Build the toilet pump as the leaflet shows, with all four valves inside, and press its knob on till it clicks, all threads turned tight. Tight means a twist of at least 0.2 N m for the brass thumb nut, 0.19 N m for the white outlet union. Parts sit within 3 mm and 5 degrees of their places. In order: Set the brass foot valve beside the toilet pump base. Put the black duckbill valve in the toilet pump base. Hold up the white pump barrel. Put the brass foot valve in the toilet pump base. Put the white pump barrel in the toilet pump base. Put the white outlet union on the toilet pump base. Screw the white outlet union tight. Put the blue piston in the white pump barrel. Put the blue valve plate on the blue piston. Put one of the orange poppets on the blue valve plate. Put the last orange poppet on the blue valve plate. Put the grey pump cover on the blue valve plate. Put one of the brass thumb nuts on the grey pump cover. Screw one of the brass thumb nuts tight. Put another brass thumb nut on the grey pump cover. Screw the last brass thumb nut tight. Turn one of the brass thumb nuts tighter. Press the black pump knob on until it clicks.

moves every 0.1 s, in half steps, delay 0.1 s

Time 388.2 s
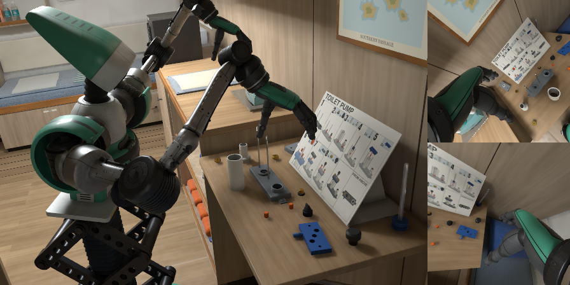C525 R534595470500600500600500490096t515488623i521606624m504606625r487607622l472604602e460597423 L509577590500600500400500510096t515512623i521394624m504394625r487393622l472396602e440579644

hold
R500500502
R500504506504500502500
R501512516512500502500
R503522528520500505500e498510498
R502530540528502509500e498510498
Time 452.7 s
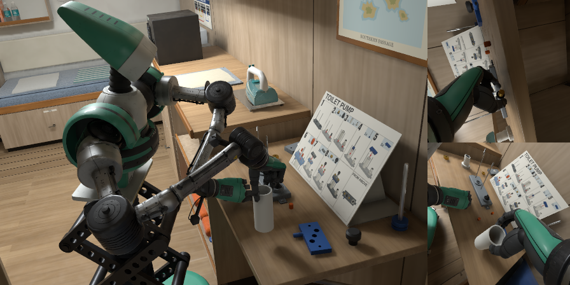C525 R521642481497600504558498582046t515515624i524576625m506575625r490542556l478542551e439618421 L508682537535552578409500541017t515476624i515431625m506456574r490460566l478461559e496608575

Lt500494500i500505500
hold
Rt500521496 Li500505500
Lt500495500i500505500
Lt500496500i500505500
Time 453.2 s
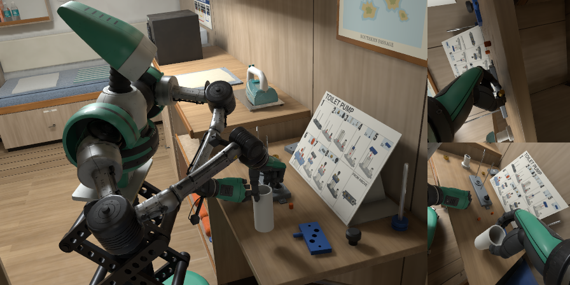C525 R521642481497600504558498582046t515515624i524576625m506575625r490542556l478542551e439618421 L508682537535553578409500541009t515470624i515436626m506456574r490460566l478461559e496608575

Lt500495500i500505500
Lt500495500i501506500
Lt500497499i500503499
Lt501492497i502508497m500500498r500500499l501500499
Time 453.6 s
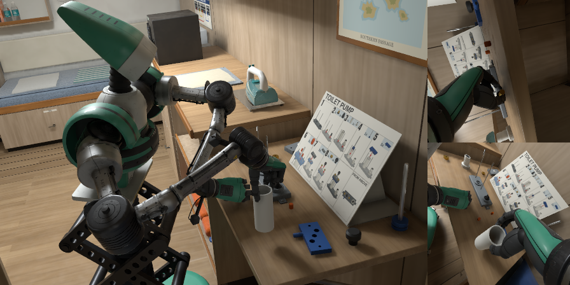C525 R521642481497600504558498582046t514515624i524576625m506575625r490542556l478542551e439618421 L508682537535552578409500541004t515467625i515440626m506456574r490460566l478461559e496608575

Lt501487495i502513495m500500497r500500497l501500497
Lt501486495i502514495
Lt501486495i502514495m500500497r500500497
Lm500500497r500500497l501500498
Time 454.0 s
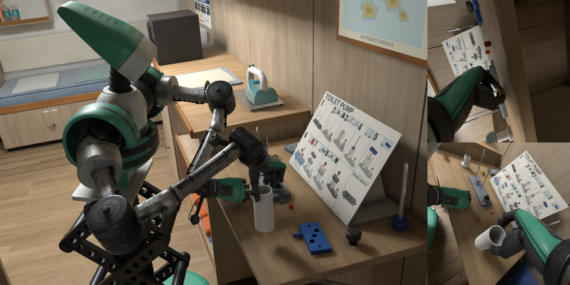C525 R521642481497600504558498582046t514515624i524576625m506575625r490542556l478542551e439618421 L508682537535553578409500541002t515466624i516441625m506456572r490460563l479461557e496608575

Lm500500497l501500498
Rt502521497 Lt502487496m500500497r500500497l500500498
Lm500500497r500500497l500500498
L500486500
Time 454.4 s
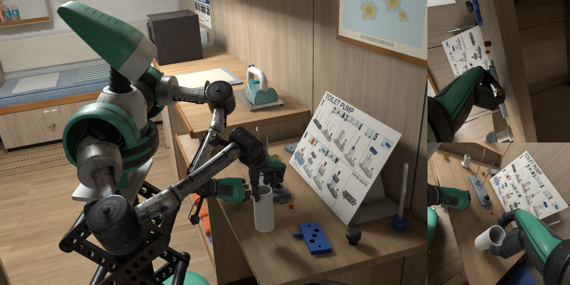C525 R521642481497600504558498582046t514515624i524576625m506575625r490542556l478542551e439618421 L508682537535553578409500541002t515466624i516441625m507456568r490460560l479461555e496608575

L500468502m500500497r500499498l500499498
L502446506492504504500e513472537
L506432512484508509500e518460563
L513412523475512513500m500499497r500499499l500499499
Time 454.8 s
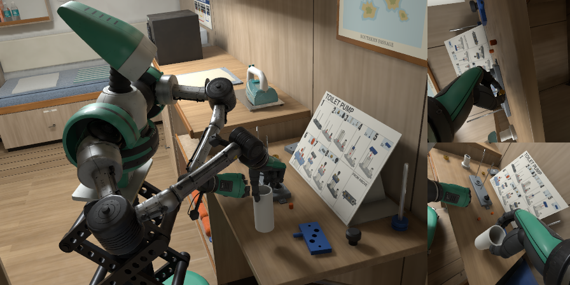C525 R521642481497600504558498582046t514515625i524576625m506575625r490542556l478542551e439618421 L508676537535554577409500542002t515466624i516441625m507456565r490460558l479460553e498605578

L519400533471516515500
Rt503521496 L524398541467516517500e502444650
L528406545467516519500r499499499l500499499e486460660
L530416545469516521500e470468657
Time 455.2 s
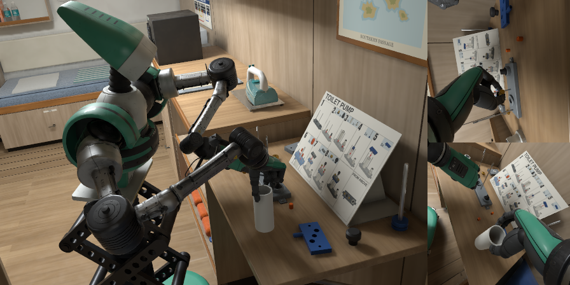C525 R521642481497600504558498582046t515515625i524576625m506575625r490542556l478542551e439618421 L512656543535573558414500552003t515466624i516441625m507455563r490459557l478459552e499592609

L528422543469516521500e454474646
L526430541469516523500e443486636
L528436539469518523500
L529446537469518525500
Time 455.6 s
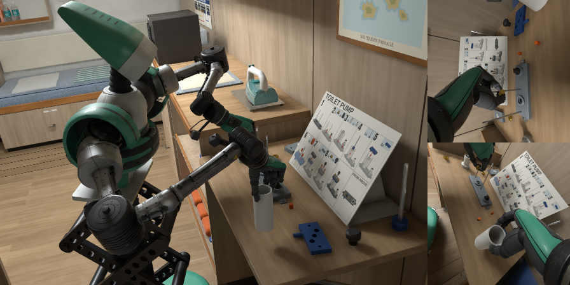C525 R521642481498600504558498582046t515515625i524576625m506575625r490542556l478542551e439617421 L518641551529588537421500562003t515466624i516441625m507455562r490458556l478458551e489588637

L529452535471516525500
L529460533471516527500
L529466531471518527500
L531474529473518527500
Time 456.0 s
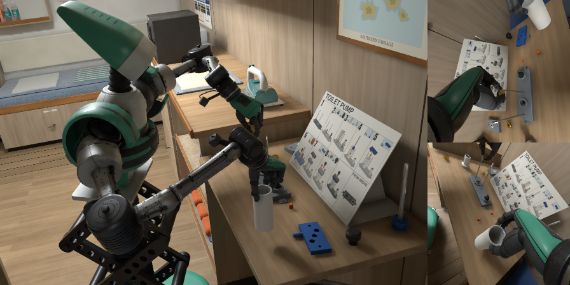C525 R521642481497600504558498582046t515515625i524576625m506575625r490542556l478542551e439617421 L523633557515598516429500571003t515466624i516441625m507455562r490458556l478458551e477591651

L531480529473516527500
L531490525475516529500
L531498523475518531500
L531506521477518531500
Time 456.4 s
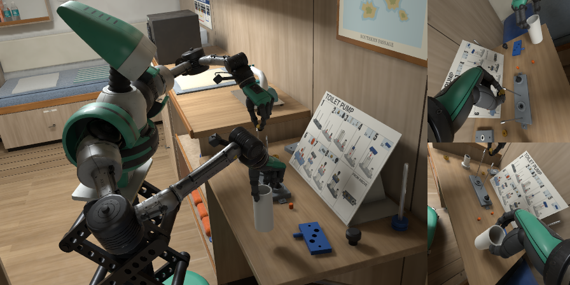C525 R521642481497600504558498582046t515515625i524576625m506575625r490542556l478542551e439617421 L528630562500600499437500578003t515466624i516441625m507455562r490458556l478458551e474594655

L531514521477518531500
L529522517479518531500
L529532515479518531500
L530542513481516533500
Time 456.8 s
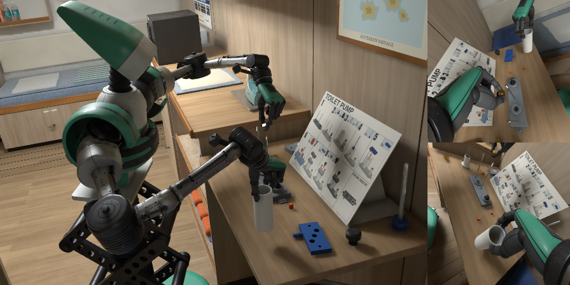C525 R521642481497600504558498582046t515515625i524576625m506575625r490542556l478542551e439617421 L533632565477596485447500585003t515466624i516441625m507455562r490458556l478458551e476599654

L528550511481516533500e535528465
L524562509483518533500
L520572509485518533500
L508586506487518534500
